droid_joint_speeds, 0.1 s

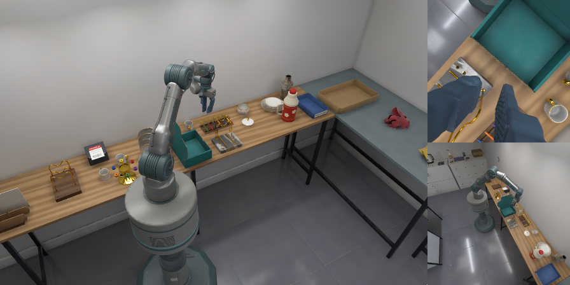R joints 24 41 80 0 67 17, 585 -242 1097, -13 6 -99, 65 76 -4, 20. Torso joints 295. Base. Camera -983 -197 2283, 73 -4 -68, -7 -100 -1

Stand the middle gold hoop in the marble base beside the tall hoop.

[-0.28, -0.43, 0.46, 0.07, 0.08, -0.53, 0.78, 0.000, 0.000, 0.000, 0.00]
